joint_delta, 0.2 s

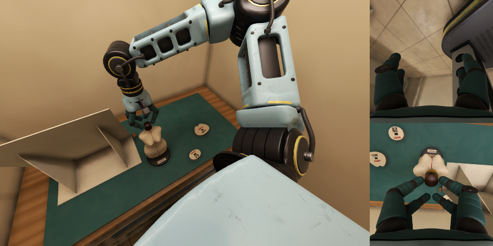R joints 138 40 -131 113 -59 72 156, 423 -166 1127, 0 0 -100, 18 98 0, 27, tips 18 -22 131, 19 22 131, -19 10 127, -19 -10 127. L joints -7 20 -82 24 -86 21 -60, -79 289 505, -42 -12 -90, 62 -76 -19, 112, tips 19 66 131, 19 -66 131, -19 -66 131, -19 66 131. Torso joints 783. Base. Head -46 50. Camera 105 -55 1478, 44 -46 -77, -72 -70 0

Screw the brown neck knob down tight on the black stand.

R473503533496485515326508t500496500i500504500m500512503r500488503 B500500500
